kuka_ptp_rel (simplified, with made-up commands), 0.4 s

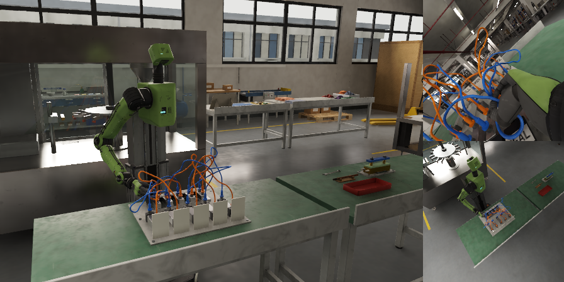R joints -41 19 102 21 97, 322 -197 951, 65 73 -20, 74 -67 0, 0, tips 18 37 105, 19 55 108, 6 44 73, -10 40 65. Torso joints 858. Base. Camera 1766 -1035 1629, -74 62 -24, 64 77 1

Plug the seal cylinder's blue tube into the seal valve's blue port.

PTP_REL {A1 -0.03, A2 0.07, A3 -0.05, A4 0.10, A5 0.08}
GRIP(0.6)
SET_thumb({thumb_x 1.2, thumb_y 7.9, thumb_z -7.9})
SET_index({index_x 2.2, index_y -6.7, index_z -8.0})
SET_middle({middle_x 0.1, middle_y -0.1, middle_z -3.0})
SET_ring({ring_x 0.0, ring_y 0.0, ring_z -2.7})
